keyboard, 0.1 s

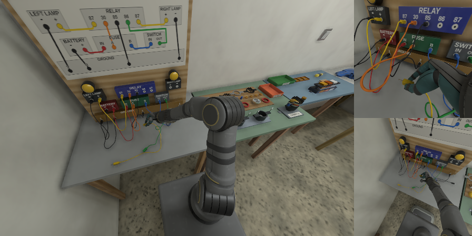R -188 572 468, -61 77 -20, -31 0 95, 2, tips 13 27 105, 13 48 106, 6 37 55. Base. Head -15 48. Camera 669, 0 74 67, 100 0 0

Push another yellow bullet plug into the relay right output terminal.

> d3 r13 w4 e4 x2
